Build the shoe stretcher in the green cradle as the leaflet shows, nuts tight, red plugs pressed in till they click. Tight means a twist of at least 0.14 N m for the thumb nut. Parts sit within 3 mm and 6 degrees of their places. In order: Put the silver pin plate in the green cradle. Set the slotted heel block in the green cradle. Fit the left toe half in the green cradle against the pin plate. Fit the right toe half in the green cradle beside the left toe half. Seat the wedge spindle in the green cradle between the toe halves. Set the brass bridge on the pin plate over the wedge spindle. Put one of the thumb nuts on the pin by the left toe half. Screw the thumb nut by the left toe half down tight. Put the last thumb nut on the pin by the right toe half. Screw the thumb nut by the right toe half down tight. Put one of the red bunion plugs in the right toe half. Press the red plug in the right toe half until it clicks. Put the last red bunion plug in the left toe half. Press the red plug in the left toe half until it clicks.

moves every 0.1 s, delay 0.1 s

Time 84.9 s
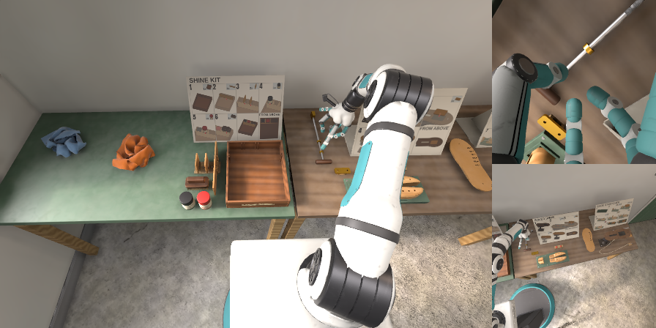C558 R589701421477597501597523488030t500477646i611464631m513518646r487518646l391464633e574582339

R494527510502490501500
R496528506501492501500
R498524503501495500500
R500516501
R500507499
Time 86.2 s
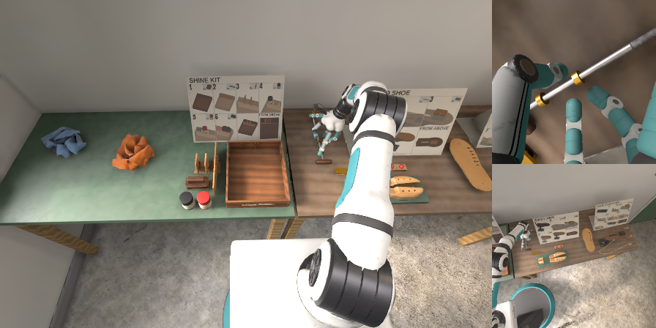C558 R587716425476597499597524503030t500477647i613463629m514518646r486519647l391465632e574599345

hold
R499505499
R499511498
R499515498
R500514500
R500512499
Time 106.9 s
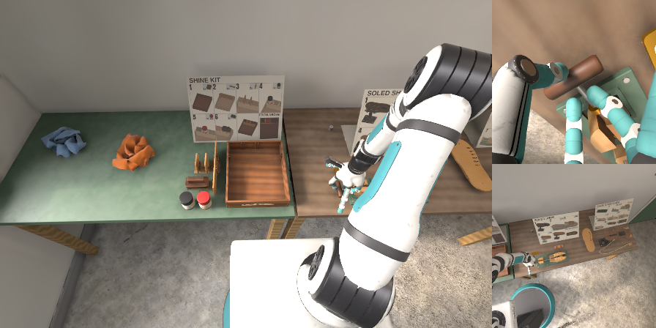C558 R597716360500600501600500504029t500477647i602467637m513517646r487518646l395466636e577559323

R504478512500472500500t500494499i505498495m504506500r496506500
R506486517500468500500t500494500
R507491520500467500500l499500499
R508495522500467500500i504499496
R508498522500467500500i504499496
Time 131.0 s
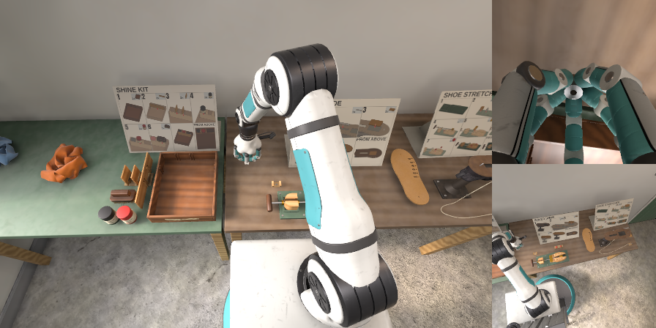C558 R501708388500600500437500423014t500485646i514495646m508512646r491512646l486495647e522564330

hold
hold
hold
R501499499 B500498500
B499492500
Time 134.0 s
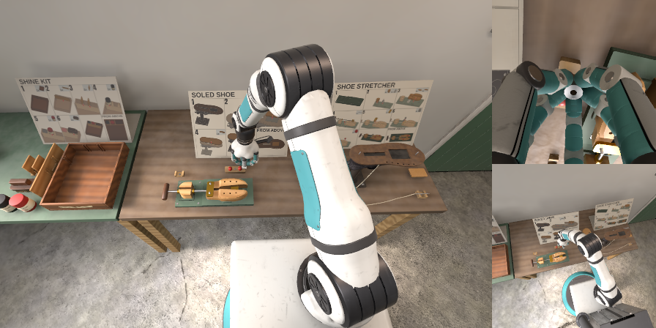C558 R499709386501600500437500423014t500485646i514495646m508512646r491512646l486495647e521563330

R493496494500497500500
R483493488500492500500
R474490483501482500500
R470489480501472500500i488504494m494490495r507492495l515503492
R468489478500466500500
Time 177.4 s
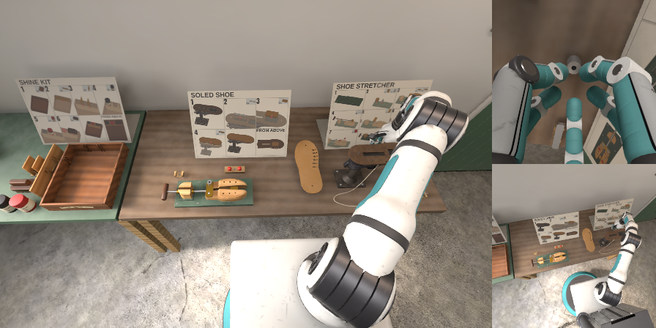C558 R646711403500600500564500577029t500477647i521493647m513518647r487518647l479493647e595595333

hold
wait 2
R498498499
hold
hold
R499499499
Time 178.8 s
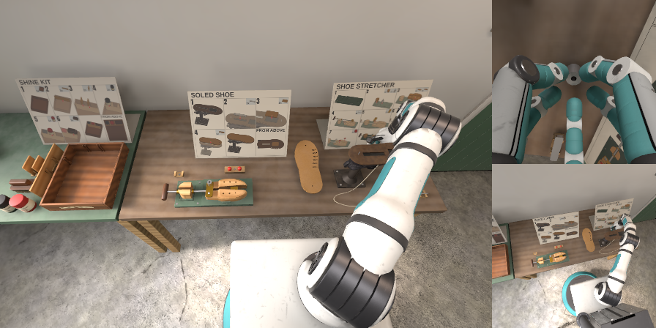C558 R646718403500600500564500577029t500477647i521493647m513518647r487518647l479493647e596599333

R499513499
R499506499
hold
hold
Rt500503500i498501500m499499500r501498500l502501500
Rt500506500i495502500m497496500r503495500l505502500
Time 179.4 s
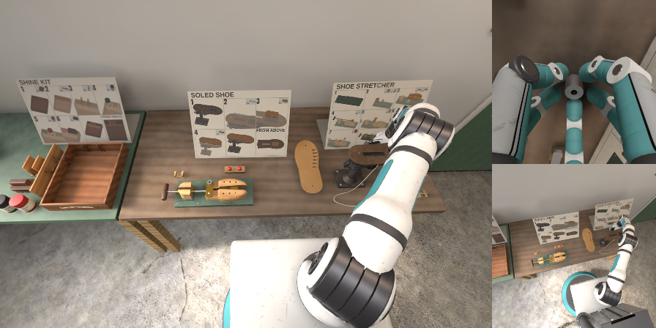C558 R646723403500600500564500577029t500477647i521493647m513518647r487518647l479493647e596604334

hold
Rt500506500i495502500m497496500r504495500l506502500
Rt500506500i495502500m497496500r504495500l506502500
Rt500506500i495502500m497496500r504495500l506502500
Rt500502499i498500500m499499500r502497499l502501499
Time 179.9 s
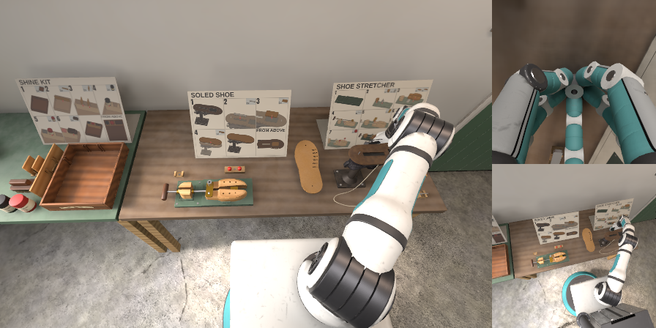C558 R646723403500600500564500577016t500485648i515495647m510514647r491513648l485495648e596604334

Rt500505496i494502496m496495496r504494495l507502495
Rt500508494i490503493m493491493r507490492l511503492
Rt500510494i487504492m492489492r509487491l514504492
R500497499r508488492l513504493
R500489499
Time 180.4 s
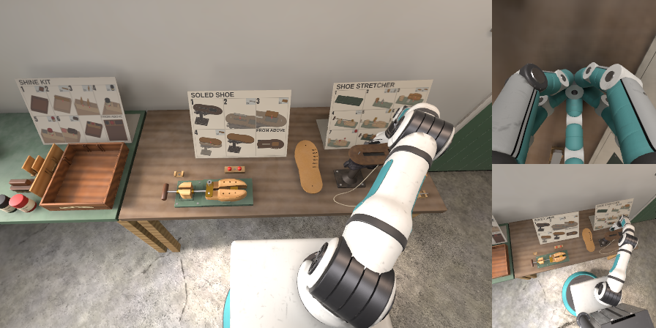C558 R646723403500600500564500577014t500486646i514495646m509513646r492512647l486496647e596604334

R499481499
R499480500
R499485499
R499491499
hold
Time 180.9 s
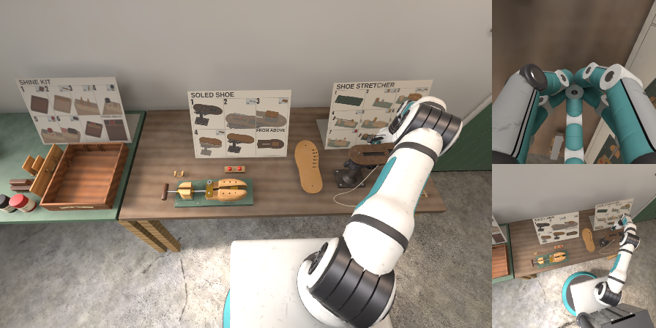C558 R646716403500600500564500577014t500486646i514495646m509513646r492512647l486496647e596599333

hold
hold
R500488499
R500475499
R499460499
R499453499i489505493
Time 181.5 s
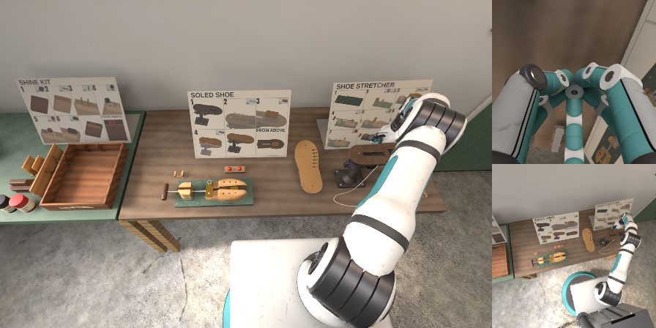C558 R646711403500600500564500577014t500486646i514495646m509513646r492512647l486496647e595595332

R499454500
R498461499
R493470499499498500500
R487477499500494500500
R476484498500487500500
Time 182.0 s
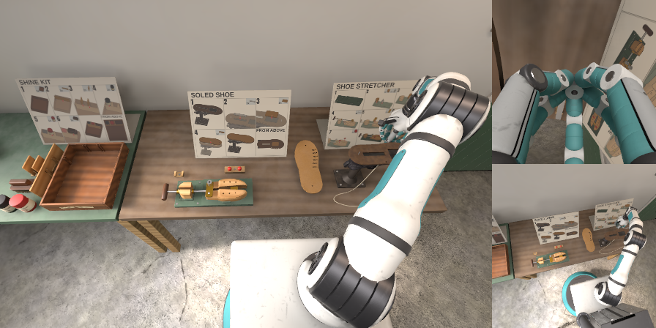C558 R645690403500600500563500577014t500486646i514495646m509513646r492512647l486496647e592581329

R466487497500480500500
R455490497500473500500
R447492497500467500500
R442495497500464500500
R441497497500464500500
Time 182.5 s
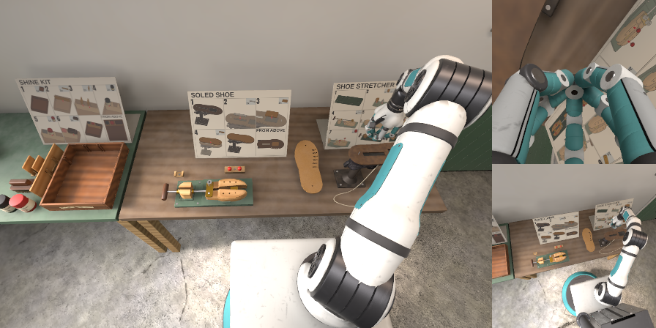C558 R626684402500600500527500596014t500486646i514495646m509513646r492512647l486496647e582567327

R441499496499464501500m494489493r507488492l512504493
R442499496499463501500
R442499496500463501500
R442499495500464501500
R442499492500464500500
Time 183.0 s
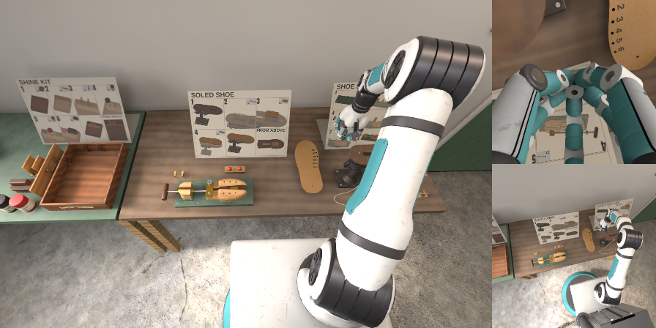C558 R594684401500600500459500591014t500486647i514495646m509512646r491512647l486496647e568557325

R443499490500464500500
R444499487500464501500
R444499485500463501500
R445499482500463501500
R446499480500464501500
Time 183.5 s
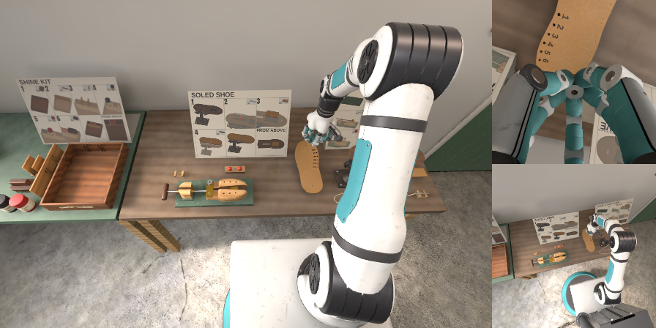C558 R564684395500600500411500545014t500486647i514495646m509512646r491512647l486496647e554550322

R447499477500464501500
R448499475500464501500
R449499473500464500500
R449498473500464500500
R449499472499463501500
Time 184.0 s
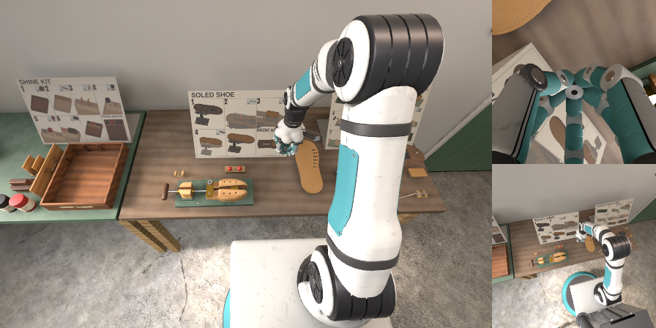C558 R535684383500600500402500479014t500486647i514495646m509512646r491512647l486496647e541545316

R450500472499463501500
R449501473500464501500
R449502474500464501500
R449504475499464501500
R449506476499464501500
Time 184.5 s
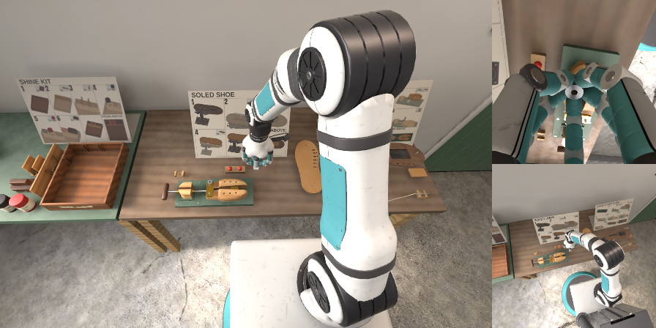C558 R507684369500600500438500422014t500486647i514495646m509512646r491512647l486496647e529542309

R449509479500465501500
R451512481500466501500
R452516483500466501500
R454519486500467501500
R460522488500469501500
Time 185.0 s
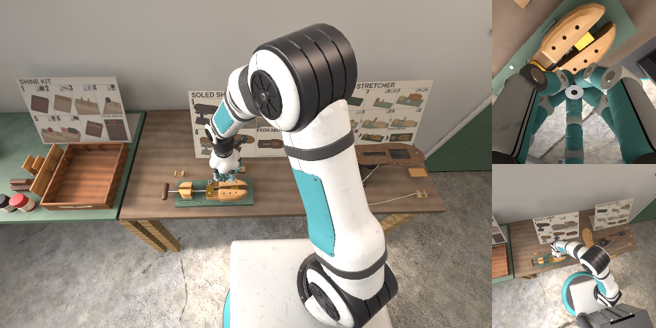C558 R480691358501600499499499400014t500486647i514495646m509512646r491512647l486496647e515546308

R467523490500473501500
R477524493500480501500
R485524495500487501500
R493520497500493501500
R498514498
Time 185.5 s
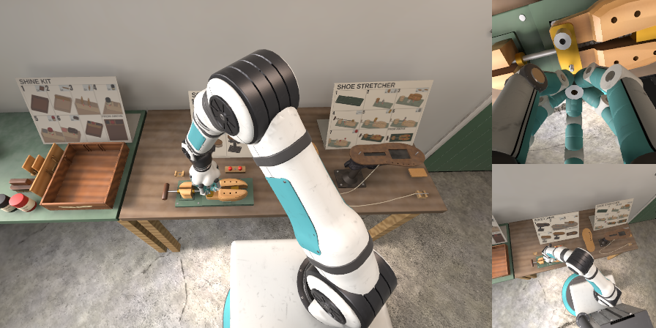C558 R464704353501600499541499409014t500486647i514495646m509512646r491512647l486496647e502556312

R501507499t500508496i491505495m494491494r506490494l511503494
Rt500506497i493504496m495493495r505491495l509503495
hold
Ri492504496
hold
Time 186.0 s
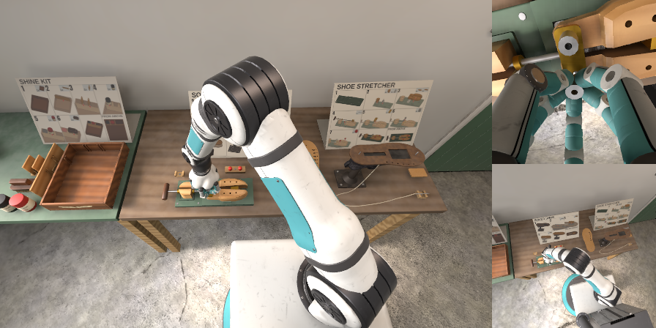C558 R463708353500600499543499410014t500486647i515496646m509513646r491512647l486495647e500559313

hold
hold
R502499499
hold
hold
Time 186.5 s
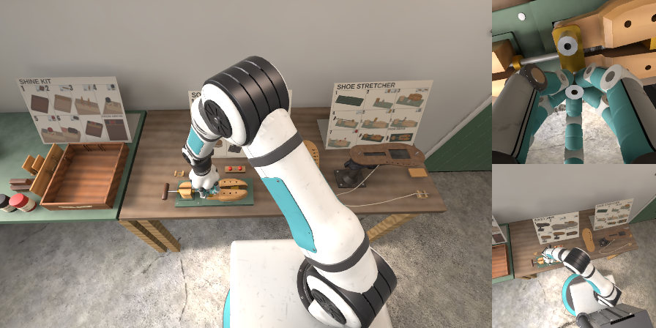C558 R463708353500600499543499410014t500486647i515496647m509513646r491512647l486496647e500559313

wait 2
R502500499501499500500
R502502499
R501503498
R501504499
R501504499
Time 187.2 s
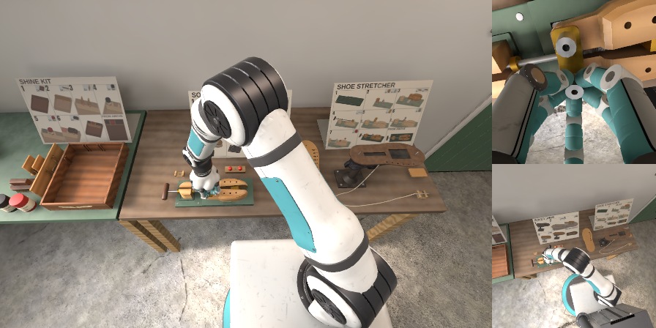C558 R463709353500600500544500410014t500486647i515496647m509513646r491512647l486496647e500559313

R501503499
R500503499
R501502499
Ri490504494m495492495
Rt500508497i489504494m494491495r507490494l510504495
Rt500509496i488504493m494490494r507489493l511504494
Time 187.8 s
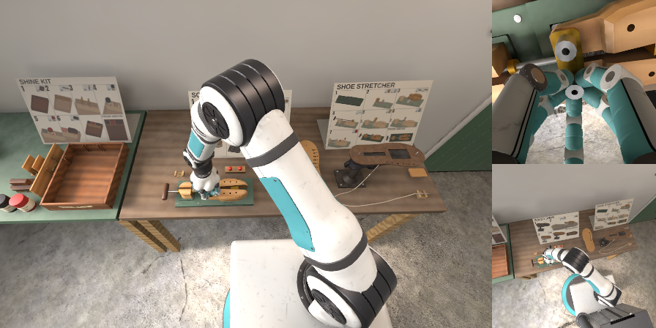C558 R463711353500600500544500410014t500486647i514496646m509513646r491512647l486496647e499561314

Rt500509495m493489493r508489492l512504493
R501501499500508500500
R500501499500521500500i488505493
R500500499500534500500r507488493
R500500499500545501500
R501500499500552501500
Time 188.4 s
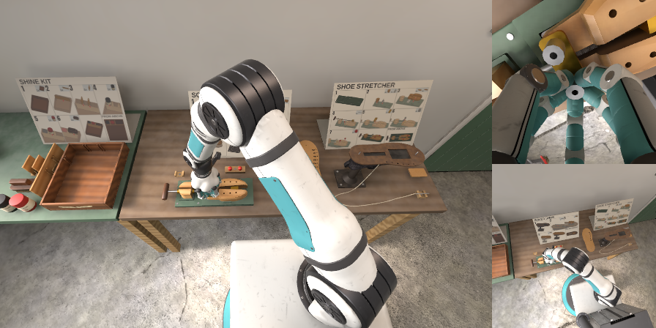C558 R463711353500600500518500402014t500486646i514495646m510512646r492513647l487496646e499561314

R501500499500554500500
R500501499500554500500
R500501498500555500500
R500500498500555500500
R500500499500554500500i488507492m492491494r505488493l511503494
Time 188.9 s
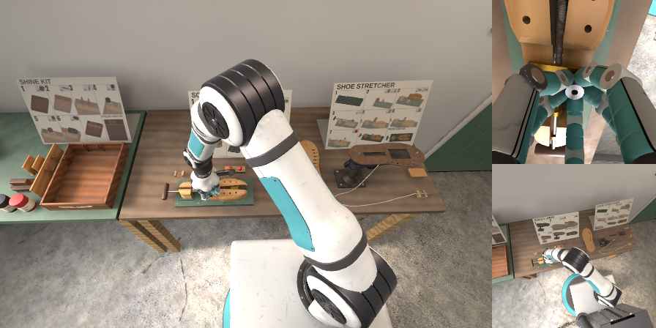C558 R463711353500600500422500438013t500485647i514494646m510512646r492512647l486496646e499561314

R500501499500554500500
R500501499500554501500
R500500499500554501500
R500500499500555500500
R500501499500555500500
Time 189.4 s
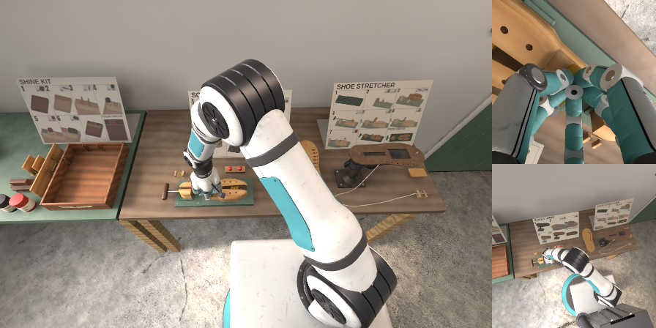C558 R463711353500600500402500522013t500485647i514495646m509512646r491511647l486495647e499561314

R500500499500554500500
R500500499500554501500
R500501499500554501500
R500500499500555500500
R500500499500555500500
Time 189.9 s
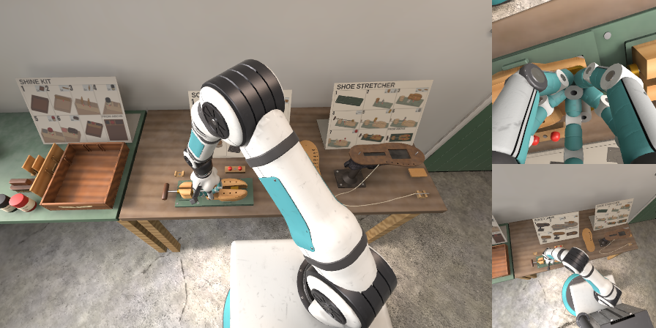C558 R463711353500600500475500597013t500485647i514495646m508512646r491512647l486495647e499561314

R500501499500554500500
R500500499501554501500i489506494m495490494r508489493l513504493
R500500499501554500500
R500500499500554500500
R500500500500555501500
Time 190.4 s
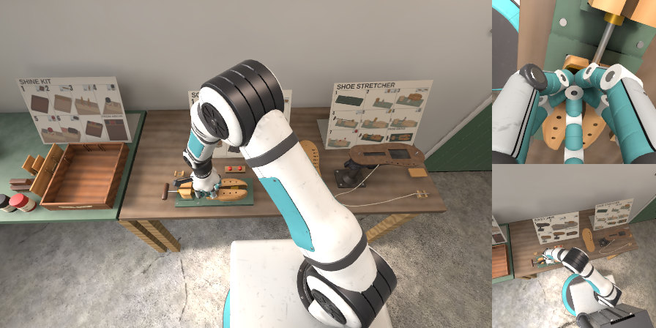C558 R463711353501600500567499574014t500486646i514496646m509512646r491512647l486495647e499561314

R500501500500555501500
R500500499500554500500
R500500499500554500500
R500501499501553500500
R501500499501545500500
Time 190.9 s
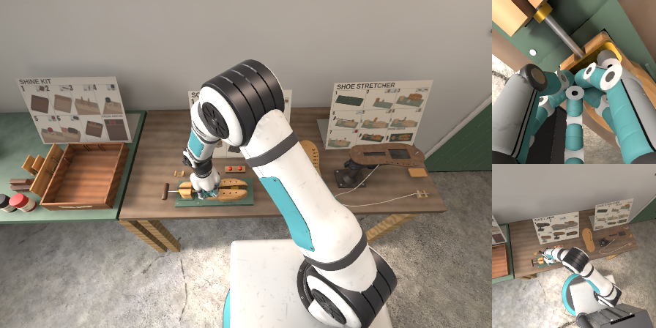C558 R463711353500600499600500494014t500486646i514496646m509513646r492513647l486496646e499561314

R501500499500534500500
R501501499500519500500
R501500499500507500500m493490494r506487493l511503494
hold
hold
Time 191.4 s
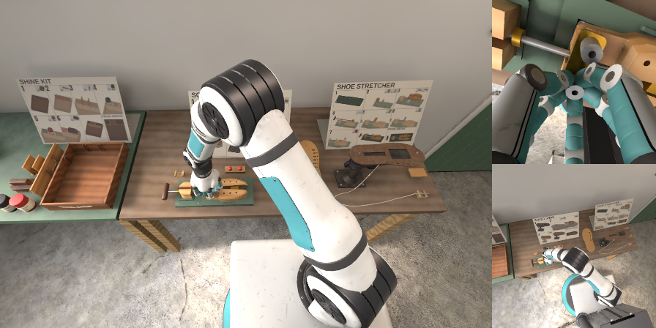C558 R463711353500600500584500445014t500486646i514496646m510513646r492513647l486496646e499561314

R500500499500499500500t500506497i491504495m495492496r505491495l508502496
R500500499500495500500t500502499i497501499m499498499r502497499l502501499
R501500499500485501500t500499500i501500500m501500500r500501500l499500500
R501500499500474501500
R501501499500462500500t500499500m501500500r500501500l499500500
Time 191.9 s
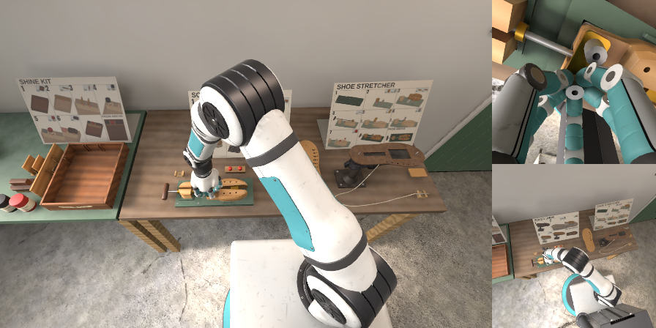C558 R463711353500600500591500458016t500485647i516496647m510514647r491513648l485495647e499561314

R501500499500451500500t500499500i501499500m501501500r500501500
R501499499500447500500t500497499i503498499m502503499r498503499l497499499
R501499499500446500500t500496500i504498500m502503499r498503499l497499500
R501499499500446501500t500497500i503499500
R501499499500446501500m500501500l498499500
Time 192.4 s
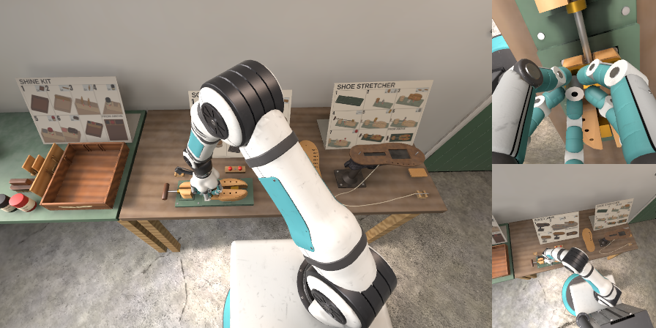C558 R463712353501600500588500547023t500481646i519494646m512516646r489516647l483495646e499561314

R501499500500446500500t500499500m499500501r499500500
R500499500500446500500m501499501
R500500500500446500500m503499502
R500500499500446500500m502500501
R501499499500446500500
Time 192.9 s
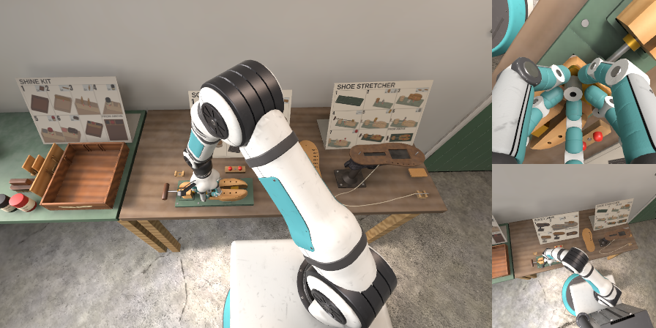C558 R463712353500600500518500598024t500480646i519494646m511516647r488517647l481494646e499561314

R501498499500446500500
R501498499500446500500
R500499499500446500500
R500500500500447500500r501503500
R501500500500448500500
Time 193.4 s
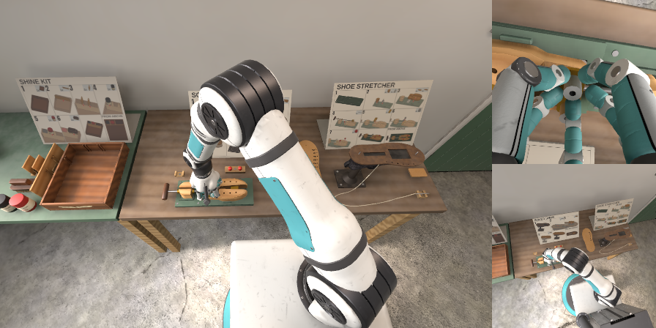C558 R463712353500600500421500561024t500480646i519494646m512516647r488516646l481494646e499561314

R501499499500449500500
R501498499500448500500r500500501
R501498499500448500500
R501499499500449500500r500499500
R501500499500449500500l498501501
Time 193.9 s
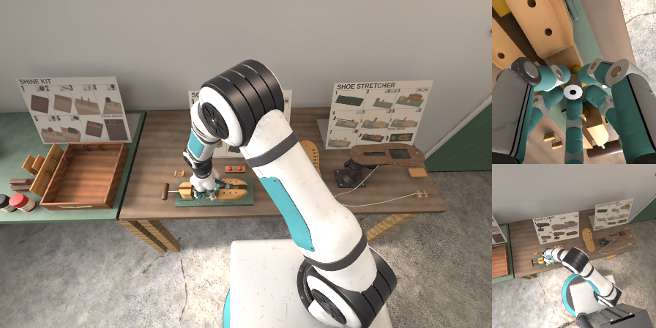C558 R463711353500600500405500470025t500480646i519494646m512516647r488517647l483493646e499561314

R501500499500448500500
R501499499500448500500
R501498499500448500500
R501499499500448500500
R501499499500447500500
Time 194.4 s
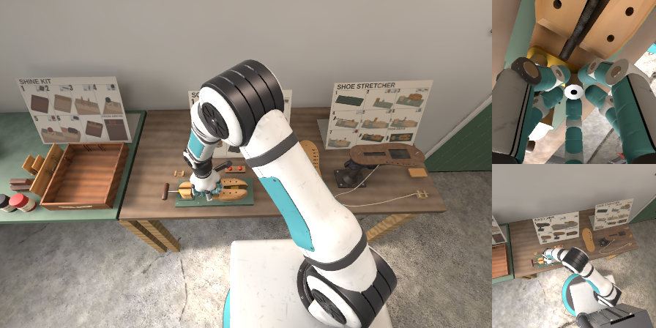C558 R463712353500600500470500405024t500480646i519494646m512516647r488516646l481494647e499561314

R501499500500448500500t500502500i498500500m498498500r501499500l502500500
R501499500500456500500t500505500i495501500m496496500r503496500l505501500
R501499499500467500500m496495500
R501499499500483501500t500505500i495501500m496495499r503496500l505502500
R501499499500499501500t500501500i499500500m499499499r503496500l505502500
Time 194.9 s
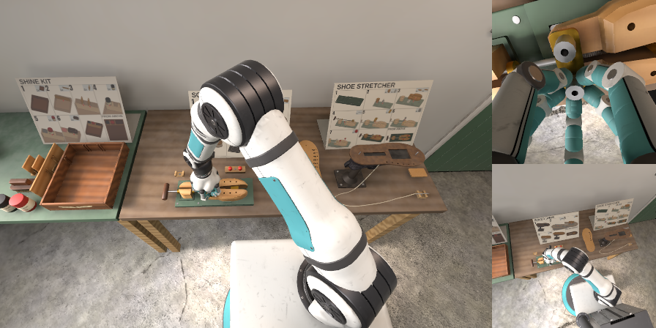C558 R463712353500600500546500411017t500484647i517495647m510514648r490513647l484495647e499561314

R500499499500515500500t500499500r501500500l505502500
R500499499500527500500t500504498i494502497m496494497r503496497l505501497
R501500499500539500500t500508496i489504494m493490494r505492494l508502494
R501500499500547500500t500510495i486505492m490487492r507490493l511503492
R501499499500551500500l512503492
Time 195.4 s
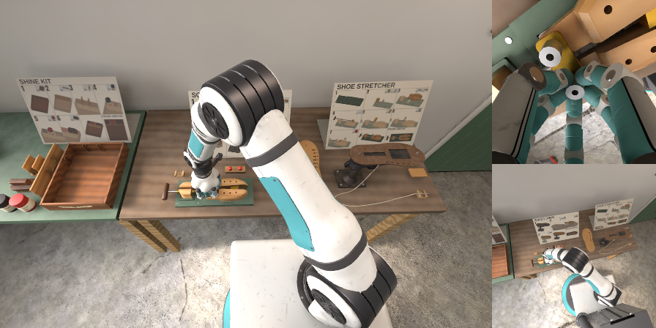C558 R463712353500600500502500400014t500485647i516494647m510512647r492511646l487496646e499561314

R501499499500552500500l512503493
R501499499500552500500
R501499499500552500500m490489492l511503494
R501499499500552500500
R501499499500552500500
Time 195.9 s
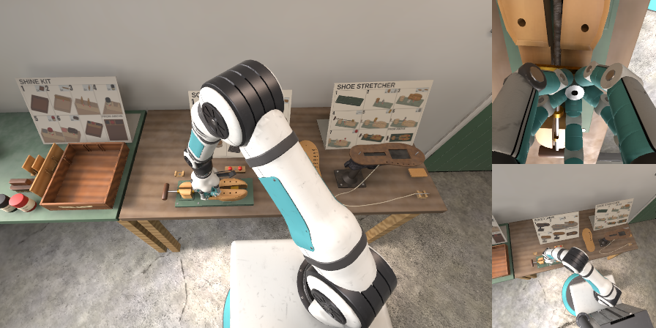C558 R463712353500600500419500441013t500485647i515494647m509512647r492511646l487496646e499561314

R501499498500551500500
R500499498500551500500
R500499499500552500500
R500499499500552500500
R500499498500552500500i488504493r508493494
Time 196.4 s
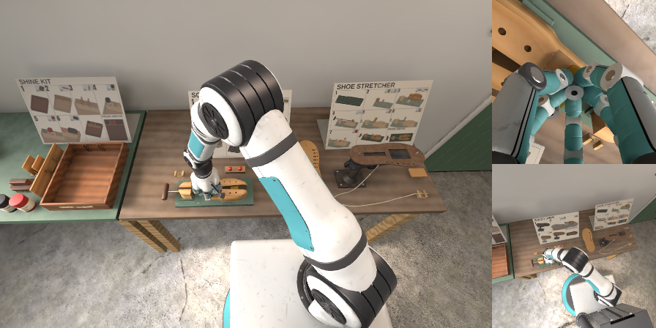C558 R463712353500600500405500532013t500485647i515495646m509512647r491511646l486496646e499561314

R500499498500552500500
R500499499500552500500
R500499499501552500500
R500499499501553501500
R499499499500553501500
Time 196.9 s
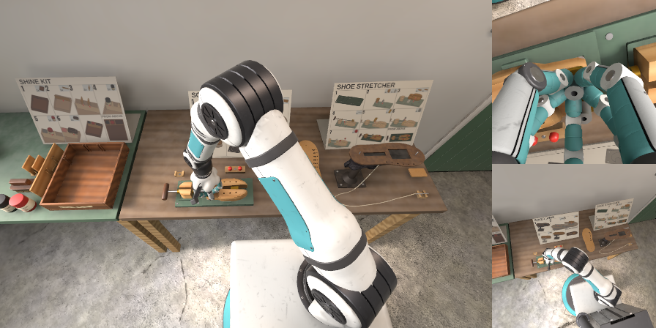C558 R464712353501600500473500596014t500485647i515495646m508512647r491511646l486496647e499561314

R499499499500554500500
R499499499500554500500
R499499499501554501500t499509495i488503494m491488492r509492494l511503494
R500499500501554501500
R500499500500554500500
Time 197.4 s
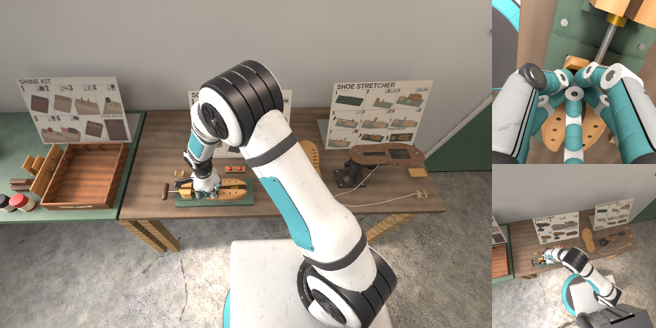C558 R463712353500600500566500575014t500485646i515495646m509512647r491512646l486497646e499561315

R499499500500554500500
R499499500500554500500
R500499500501554501500
R500499500501553501500t499509495m490487491l511502494
R500499500500546500500
